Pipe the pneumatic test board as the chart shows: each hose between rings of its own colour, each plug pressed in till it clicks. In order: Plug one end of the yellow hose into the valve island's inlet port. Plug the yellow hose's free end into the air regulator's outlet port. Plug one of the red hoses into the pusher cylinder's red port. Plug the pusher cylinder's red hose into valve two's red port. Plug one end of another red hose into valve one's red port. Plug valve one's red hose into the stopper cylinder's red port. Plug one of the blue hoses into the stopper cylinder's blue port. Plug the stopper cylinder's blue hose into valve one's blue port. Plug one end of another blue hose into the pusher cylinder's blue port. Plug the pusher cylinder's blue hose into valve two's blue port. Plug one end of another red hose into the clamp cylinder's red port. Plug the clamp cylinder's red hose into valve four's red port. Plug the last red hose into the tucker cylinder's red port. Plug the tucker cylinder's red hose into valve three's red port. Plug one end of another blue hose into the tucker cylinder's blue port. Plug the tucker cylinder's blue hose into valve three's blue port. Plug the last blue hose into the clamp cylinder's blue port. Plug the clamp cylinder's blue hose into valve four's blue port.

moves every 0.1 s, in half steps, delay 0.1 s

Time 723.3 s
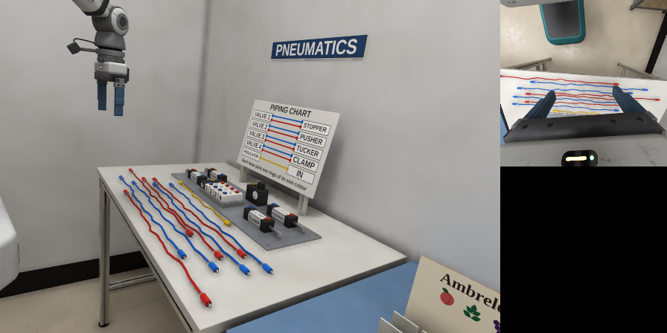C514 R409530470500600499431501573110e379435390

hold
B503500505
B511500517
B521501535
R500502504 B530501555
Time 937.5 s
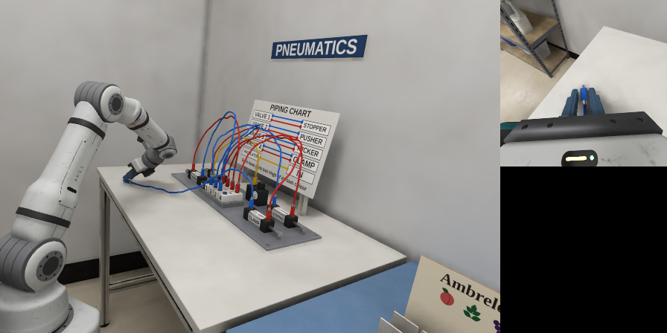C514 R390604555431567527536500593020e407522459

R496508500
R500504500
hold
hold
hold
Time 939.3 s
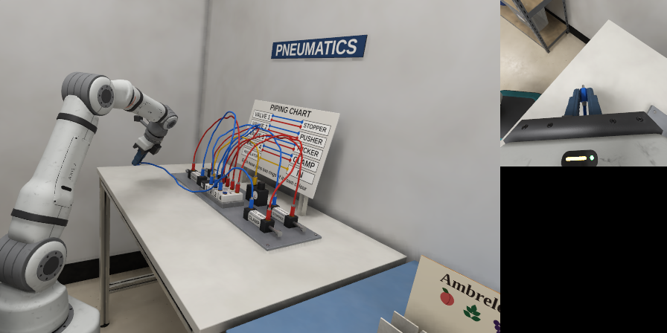C514 R401584550454586520522489597013e404517450

R558418480501482451500
R555420479501482451500
R555418479501482451500
R558418480501482451500
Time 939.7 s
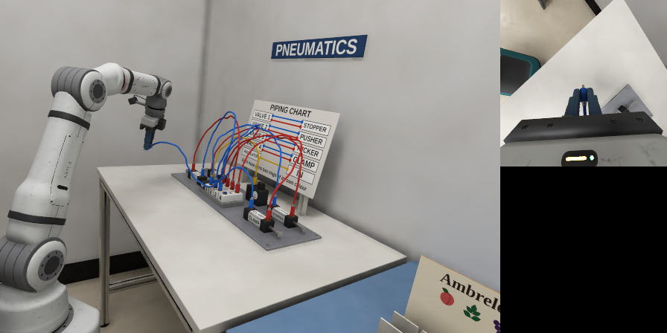C514 R413566546485597517504483599013e401514445

R556418481501482451500
R556418481501482451500
R555416479501482451500
R558418480501484451500
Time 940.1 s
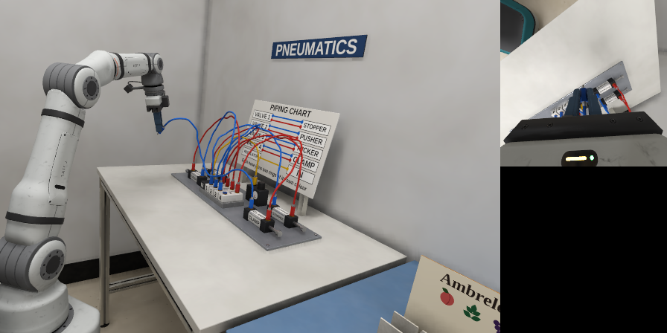C514 R425548541518597518485485598013e399513442

R560420479501484451500
R563424477501482451500
R574436472502484452500
R585456466502486457500
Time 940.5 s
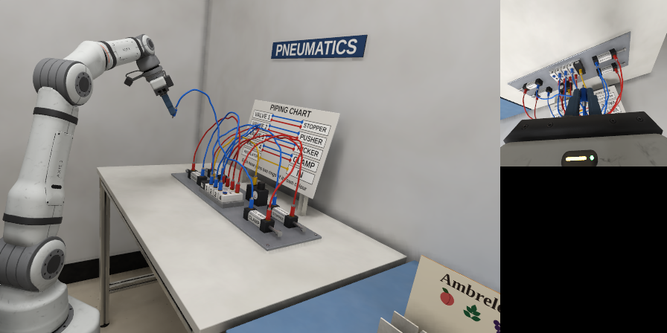C514 R436533537545587522470492595013e397511436

R591498461500490472500
R591538458
R584574462
R570594466
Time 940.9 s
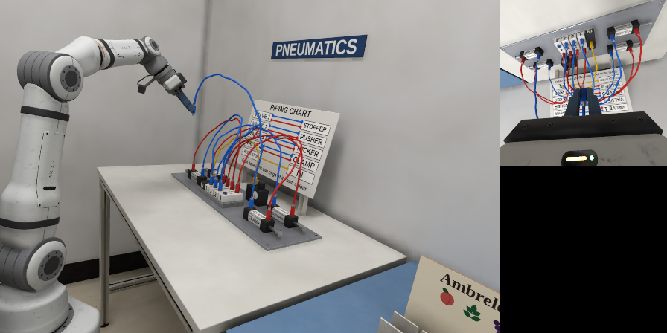C514 R457529528563573527460501592013e397508425

R561604469
R559604470
R559606470500502500500
R557604471
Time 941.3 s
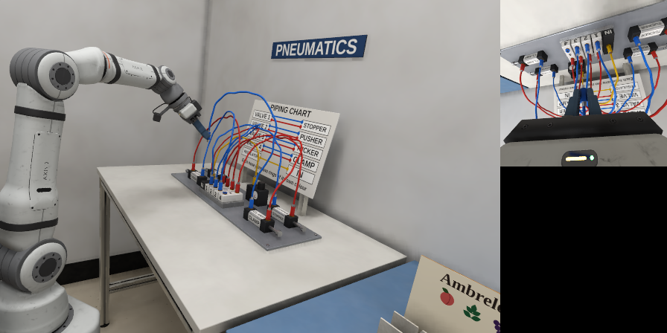C514 R472550521563573527460501592013e398507419

R556604476
R554602482
R545586494
R533566504
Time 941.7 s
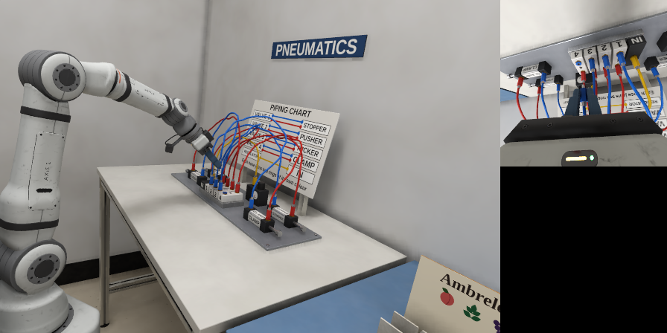C514 R482571516563573527460501592013e401508422

R520548507
R515534505
R506514503
R501504502
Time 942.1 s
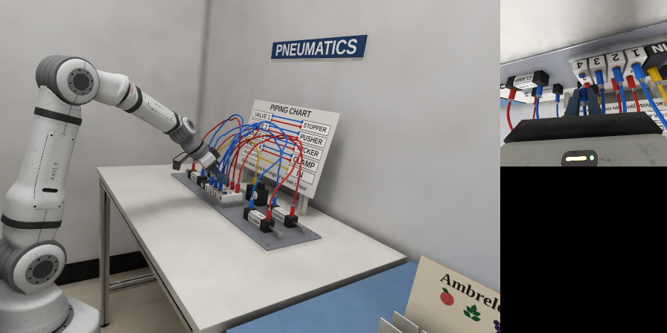C514 R489585517563573527460501592013e405509427

hold
hold
hold
hold
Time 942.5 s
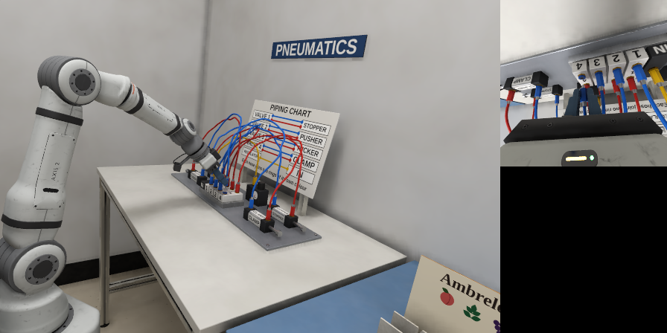C514 R490585517563573527461501592013e405510428

hold
hold
hold
hold
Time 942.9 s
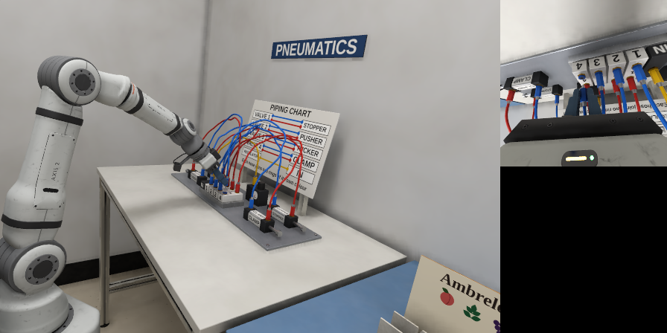C514 R490585517563573527461501592013e405510428

R501508497502500499500
R501516497
R501516497
R500512500
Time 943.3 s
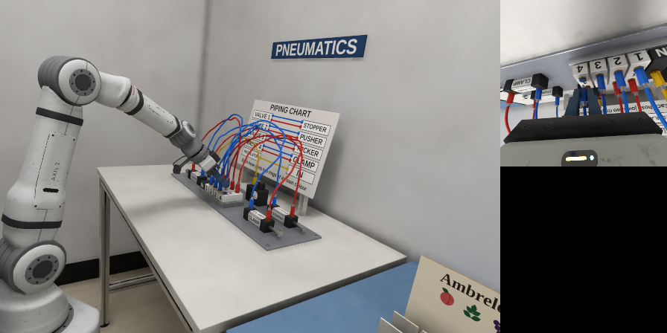C514 R490588516563572527460500592013e406510428

R500512500
R500516500
R500520500
R500526500
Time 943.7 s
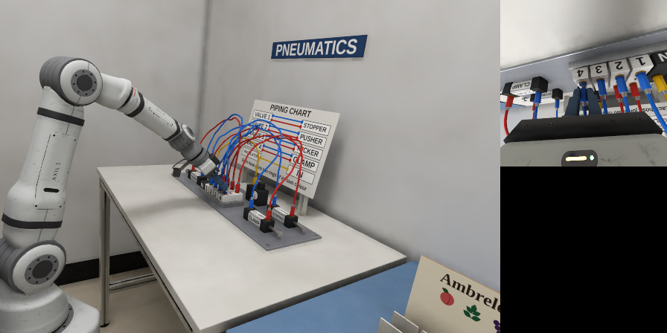C514 R490590516564572527460500592013e406510429

R500532500
R500536500
hold
hold
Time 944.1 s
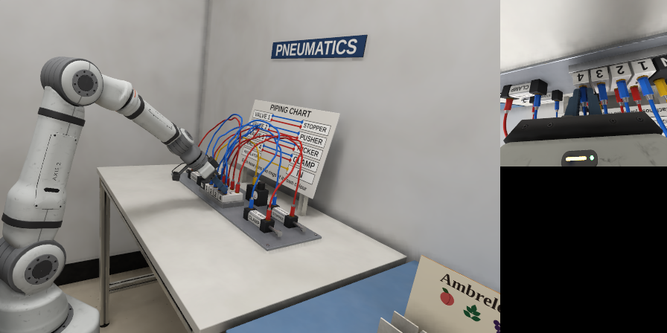C514 R490592516565570528460500592013e406510429

R500518500
R500510500
R500504500
R500500500
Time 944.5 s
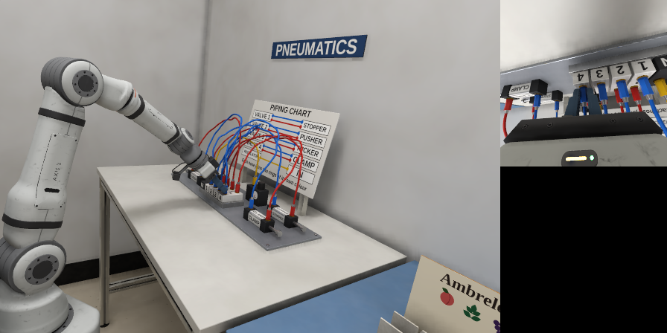C514 R490592516565571528460500592013e406510429

R500498500
hold
hold
R500498500500500500510
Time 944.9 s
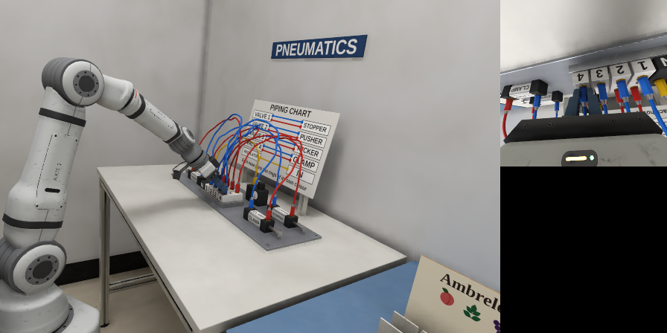C514 R490592516563572527460500592013e407510429

R500498500500500500507
hold
hold
R494496497
R483488491
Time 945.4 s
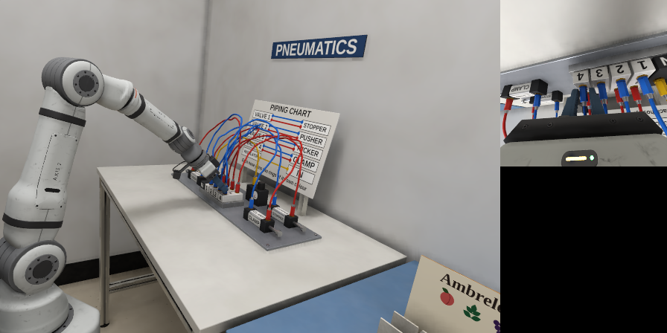C514 R490592516563572527460500592020e407510429

R468476484
R453468479
R439464471
R427458466
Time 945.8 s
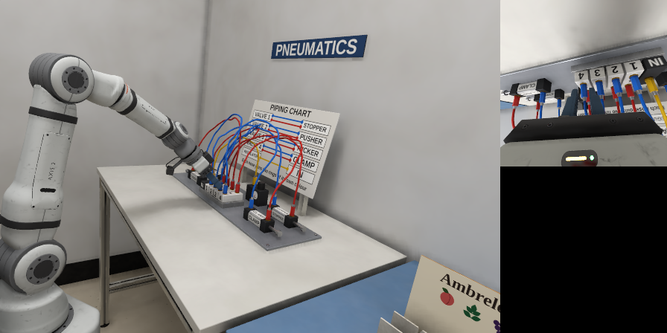C514 R483587513564572527461500592020e402508423

R421458465
R422460467
R434466471
R449474477
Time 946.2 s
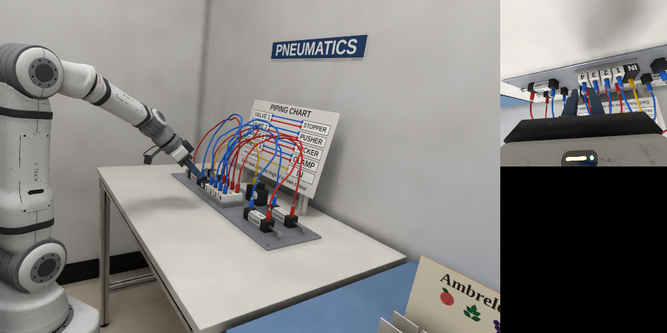C514 R467578507564572527460500592020e393507409

R469484486
R487494494
hold
hold
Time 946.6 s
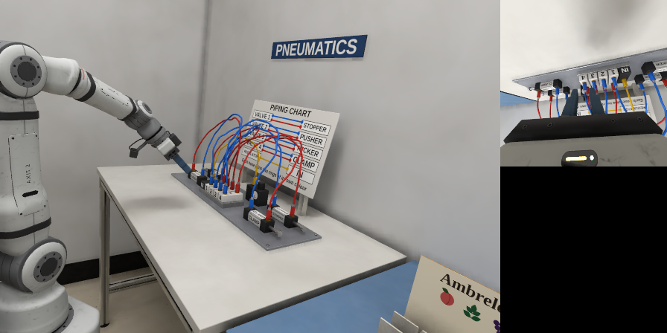C514 R459574503564572527461500592020e391507403

hold
hold
hold
hold
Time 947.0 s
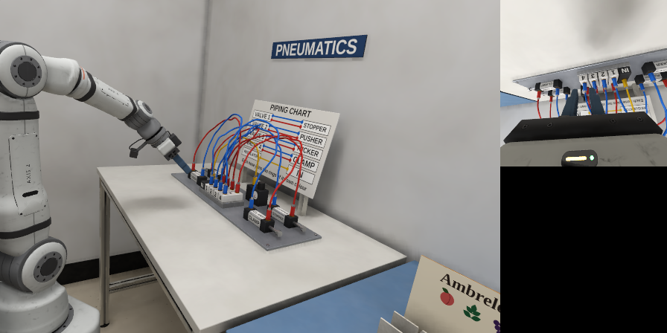C514 R459574503564572527461500592020e391507403

hold
hold
hold
hold
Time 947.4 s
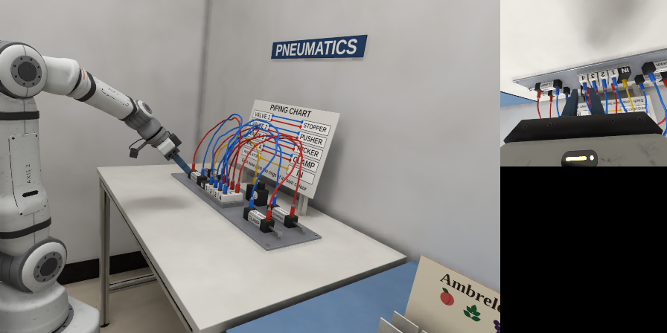C514 R459574503564572527461500592020e391507403

done
